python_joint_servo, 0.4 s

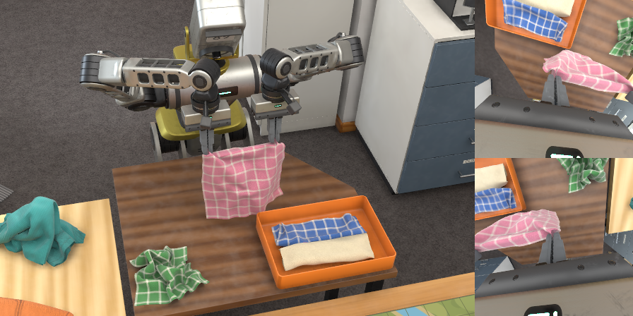R joints 141 26 -108 86 -50 98 -124, 412 -108 1056, 9 0 -100, 0 -100 0, 2. L joints 131 21 -93 82 -58 103 -116, 413 65 1057, 10 0 -99, -1 -100 0, 2. Torso joints 233. Base. Camera 1632 -407 2164, -71 22 -67, 28 96 2
right.servo_j([2.467, 0.452, -1.885, 1.503, -0.870, 1.702, -2.160])
right.gripper.move(0.002)
left.servo_j([2.294, 0.362, -1.629, 1.439, -1.010, 1.800, -2.022])
left.gripper.move(0.002)
torso.move(0.233)
base.move(0.000, 0.000, 0.000)

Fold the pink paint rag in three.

right.servo_j([2.432, 0.273, -1.853, 1.375, -0.845, 1.684, -2.107])
right.gripper.move(0.000)
left.servo_j([2.297, 0.525, -1.642, 1.508, -1.038, 1.842, -2.110])
left.gripper.move(0.000)
